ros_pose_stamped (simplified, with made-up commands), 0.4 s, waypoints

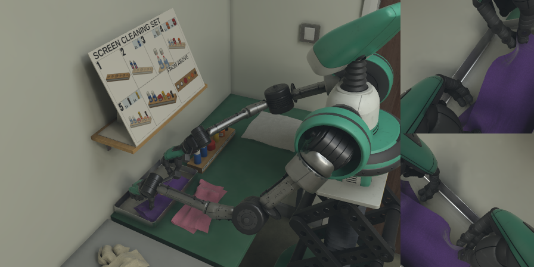R 604 166 55, 9 2 -100, 98 18 9, 0, tips 14 38 126, 24 52 126, 5 53 126, -10 42 56, -22 42 51. L 626 313 22, 8 -5 -100, -88 47 -10, 45, tips 15 -17 124, 24 -76 125, 6 -77 126, -10 -41 66, -21 -39 59. Base. Camera -90 1070 1029, 43 -70 -57, -87 -49 -5
right_pose: {position: {x: 0.6043, y: 0.1656, z: 0.0550}, orientation: {x: 0.638, y: 0.769, z: 0.038, w: 0.026}}
right_gripper: {position: 0.0000}
right_thumb: {thumb_x: 0.0142, thumb_y: 0.0380, thumb_z: 0.1256}
right_index: {index_x: 0.0242, index_y: 0.0517, index_z: 0.1261}
right_middle: {middle_x: 0.0047, middle_y: 0.0532, middle_z: 0.1265}
right_ring: {ring_x: -0.0100, ring_y: 0.0424, ring_z: 0.0560}
right_little: {little_x: -0.0216, little_y: 0.0416, little_z: 0.0513}
left_pose: {position: {x: 0.6263, y: 0.3125, z: 0.0220}, orientation: {x: -0.512, y: 0.858, z: -0.042, w: 0.024}}
left_gripper: {position: 0.0448}
left_thumb: {thumb_x: 0.0151, thumb_y: -0.0168, thumb_z: 0.1242}
left_index: {index_x: 0.0239, index_y: -0.0765, index_z: 0.1254}
left_middle: {middle_x: 0.0061, middle_y: -0.0768, middle_z: 0.1257}
left_ring: {ring_x: -0.0097, ring_y: -0.0407, ring_z: 0.0657}
left_little: {little_x: -0.0214, little_y: -0.0390, little_z: 0.0594}
base: {forward: 0.0000, left: 0.0000, turn_left: 0.000}

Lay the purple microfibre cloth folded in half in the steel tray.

right_pose: {position: {x: 0.6074, y: 0.1649, z: 0.0525}, orientation: {x: 0.638, y: 0.768, z: 0.038, w: 0.027}}
right_thumb: {thumb_x: 0.0171, thumb_y: 0.0653, thumb_z: 0.1147}
right_index: {index_x: 0.0206, index_y: 0.0394, index_z: 0.1209}
right_middle: {middle_x: 0.0050, middle_y: 0.0403, middle_z: 0.1195}
right_ring: {ring_x: -0.0100, ring_y: 0.0435, ring_z: 0.0560}
right_little: {little_x: -0.0212, little_y: 0.0415, little_z: 0.0513}
left_pose: {position: {x: 0.6259, y: 0.3121, z: 0.0188}, orientation: {x: -0.512, y: 0.858, z: -0.043, w: 0.023}}
left_gripper: {position: 0.0468}
left_thumb: {thumb_x: 0.0151, thumb_y: -0.0158, thumb_z: 0.1252}
left_index: {index_x: 0.0239, index_y: -0.0758, index_z: 0.1253}
left_middle: {middle_x: 0.0060, middle_y: -0.0763, middle_z: 0.1256}
left_ring: {ring_x: -0.0097, ring_y: -0.0407, ring_z: 0.0659}
left_little: {little_x: -0.0207, little_y: -0.0388, little_z: 0.0591}
base: {forward: 0.0001, left: 0.0000, turn_left: 0.000}
